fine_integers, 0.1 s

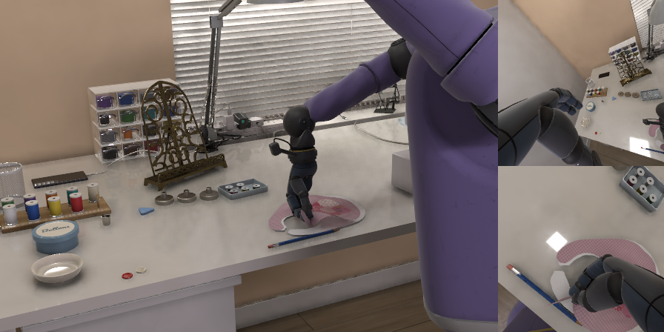R 476 -215 35, -53 52 -67, 48 -47 -74, 0, tips 17 37 106, 26 42 108, 7 42 108. L 473 -64 550, 0 0 -100, -100 0 0, 83, tips 17 11 104, 26 -92 107, 7 -92 107. Camera 91 1081 601, 35 -88 -32, -93 -36 -4
47634,-21526,3515,-21544,-9109,4037,0,1715,3678,10567,2632,4223,10772,718,4227,10773,47305,-6439,55003,-22211,22217,-12,8260,1675,1078,10424,2632,-9177,10656,718,-9177,10656

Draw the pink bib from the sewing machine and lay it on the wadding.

47639,-21533,3516,-21543,-9104,4036,0,1914,4878,9867,2632,3523,10072,718,4327,10574,47287,-6433,55012,-22212,22216,-14,8260,1675,1078,10424,2632,-9177,10656,718,-9177,10656
